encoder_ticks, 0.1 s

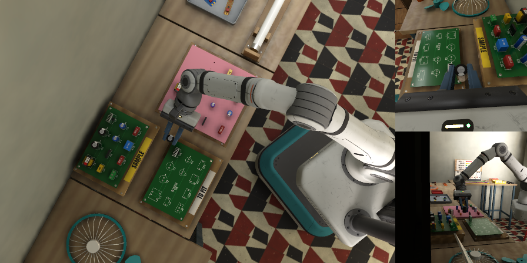R joints -30 45 88 63 62 55, 508 464 90, -34 71 -62, 91 42 0, 23. Torso joints 446. Camera 373 453 1430, 7 -5 -100, -61 -79 0
1704,2562,3053,2766,2749,2677,23,446

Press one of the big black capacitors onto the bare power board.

1644,2553,3071,2803,2707,2689,1,446
